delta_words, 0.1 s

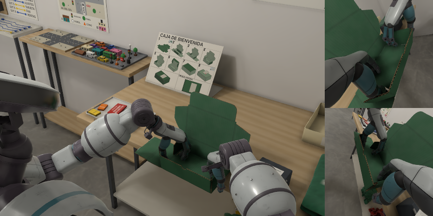R 193 868 894, 9 100 1, -16 0 99, 59, tips 22 25 153, 30 99 155, 6 110 154. L 39 875 1043, 2 100 1, -97 2 -22, 48, tips 22 -24 153, 30 -92 155, 6 -92 155. Base. Camera 898, -1 52 85, 100 1 0

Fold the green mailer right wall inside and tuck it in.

R right 6 down 1 away 6 ccw 5 tipleft 1 open 14t499490500i500503500m500504500 L down 19 tipleft 1 close 4t503495500i500496500m500501501 B500500500
